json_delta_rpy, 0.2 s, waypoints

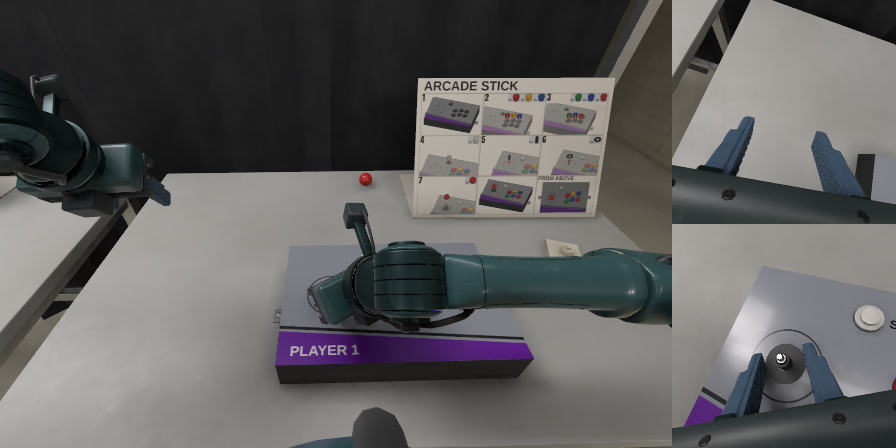R 408 49 74, 50 41 -76, 63 -78 0, 39. L 436 329 200, 59 15 -79, 24 -97 0, 60. Base. Camera 113 10 458, 76 9 -65, 11 -99 0

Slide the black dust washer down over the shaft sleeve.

{"right": {"position": {"x": 0.0, "y": 0.1, "z": 0.0}, "rotation": {"roll": -0.2, "pitch": 0.3, "yaw": 0.0}, "grip": 0.26}, "left": {"position": {"x": 0.4, "y": 0.1, "z": -0.1}, "rotation": {"roll": -0.1, "pitch": 0.1, "yaw": -0.1}}, "base": {"forward": 0.0, "left": -0.1, "turn_left": 0.0}}
